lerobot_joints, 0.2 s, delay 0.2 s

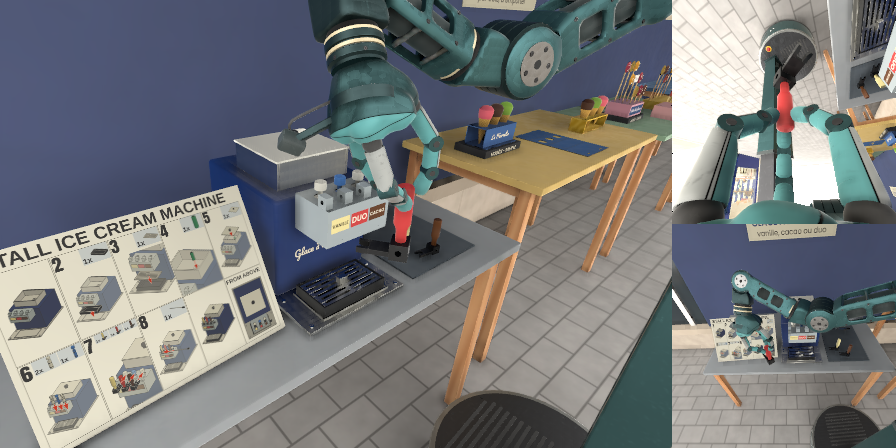R joints -69 58 59 35 -112 152, 196 481 1119, -20 -42 -89, 53 -81 26, 17, tips 0 -15 152, 16 9 152, -16 9 152. Torso joints 776. Base. Camera -58 860 1312, 61 -64 -47, -70 -71 5
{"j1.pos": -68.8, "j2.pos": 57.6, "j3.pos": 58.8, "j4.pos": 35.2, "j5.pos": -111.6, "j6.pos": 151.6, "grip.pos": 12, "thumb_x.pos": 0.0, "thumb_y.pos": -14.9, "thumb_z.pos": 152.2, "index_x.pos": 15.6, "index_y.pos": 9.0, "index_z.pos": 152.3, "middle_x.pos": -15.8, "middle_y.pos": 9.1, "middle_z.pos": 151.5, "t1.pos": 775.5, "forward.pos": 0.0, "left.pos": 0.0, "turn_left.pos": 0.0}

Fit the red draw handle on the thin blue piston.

{"j1.pos": -68.7, "j2.pos": 57.7, "j3.pos": 58.8, "j4.pos": 35.2, "j5.pos": -111.5, "j6.pos": 151.9, "grip.pos": 2, "thumb_x.pos": 1.0, "thumb_y.pos": 0.0, "thumb_z.pos": 144.3, "index_x.pos": -3.4, "index_y.pos": -6.0, "index_z.pos": 139.3, "middle_x.pos": -0.8, "middle_y.pos": 2.1, "middle_z.pos": 143.5, "t1.pos": 775.6, "forward.pos": -9.9, "left.pos": 1.1, "turn_left.pos": -13.5}
